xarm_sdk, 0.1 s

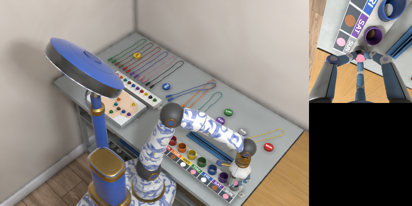R 289 -312 62, 0 0 -100, 100 0 0, 20, tips 0 -19 146, 16 9 147, -16 8 147. Base. Camera -616 -625 1487, 52 46 -73, 68 -74 2
arm.set_servo_cartesian([288.6, -312.3, 61.6, -179.9, -0.2, 90.1])
arm.set_gripper_position(120)
arm.move_thumb(0.0, -18.6, 146.1)
arm.move_index(15.7, 8.7, 146.5)
arm.move_middle(-15.5, 8.3, 146.6)
base.move(0.0, 0.0, 0.0)

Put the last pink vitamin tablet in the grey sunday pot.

arm.set_servo_cartesian([288.3, -312.5, 61.6, -179.9, -0.2, 90.1])
arm.set_gripper_position(109)
arm.move_index(15.7, 8.2, 146.5)
arm.move_middle(-15.5, 7.8, 146.6)
base.move(0.0, 0.1, 0.0)
